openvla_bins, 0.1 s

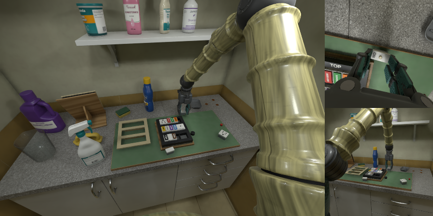R 147 22 926, -1 80 60, 99 -7 11, 44. Base. Head -15 38. Camera 658, 0 -79 -61

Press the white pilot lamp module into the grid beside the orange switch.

128 120 121 130 108 113 78 128 128 128 128 128
